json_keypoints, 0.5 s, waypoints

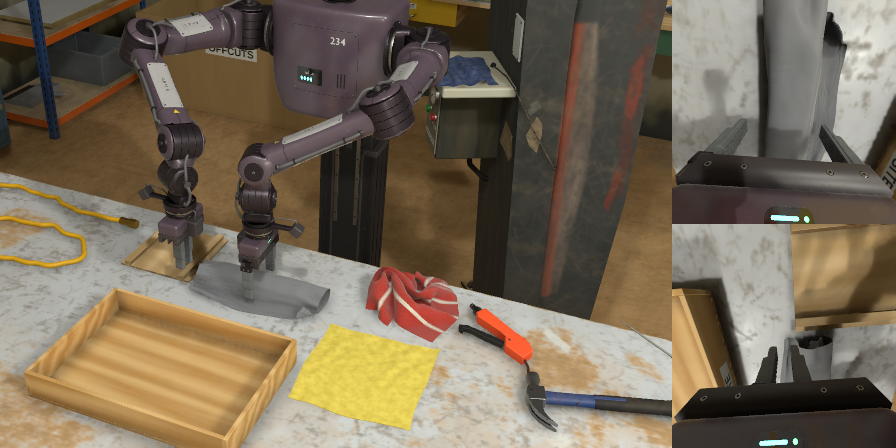R 542 -157 81, 0 0 -100, -100 0 0, 18. L 480 -4 35, 0 1 -100, 100 3 0, 104. Base. Camera 1833 669 1114, -80 -29 -53, -37 93 3
{"right": {"points": [542.3, -156.5, 201.3, 561.2, -156.7, 81.2, 523.2, -156.6, 81.3]}, "left": {"points": [480.3, -5.2, 154.6, 541.8, -2.6, 34.4, 417.9, -6.0, 34.8]}, "base": [0.0, 0.0, 0.000]}

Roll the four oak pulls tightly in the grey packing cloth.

{"right": {"points": [542.2, -156.3, 201.3, 561.0, -156.6, 81.3, 523.0, -156.5, 81.4]}, "left": {"points": [480.3, -5.2, 142.8, 524.8, -3.1, 22.6, 434.9, -5.7, 22.9]}}
